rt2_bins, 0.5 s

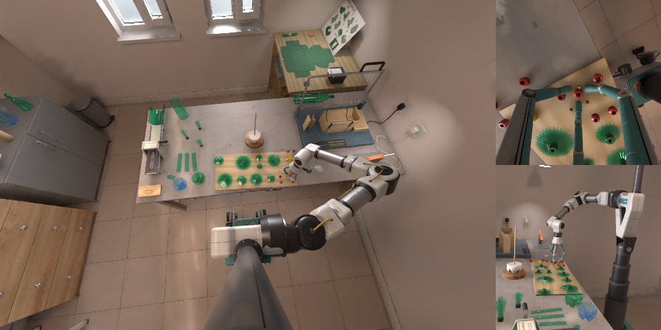R 398 -335 21, 0 0 -100, -53 85 0, 30, tips 0 -22 200, 19 11 200, -19 11 200. Base. Camera 41 -14 1154, 37 -2 -93, -7 -100 -1

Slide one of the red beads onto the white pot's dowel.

0 127 126 130 128 128 128 227 128 133 128 124 126 128 132 125 128 128 128 128
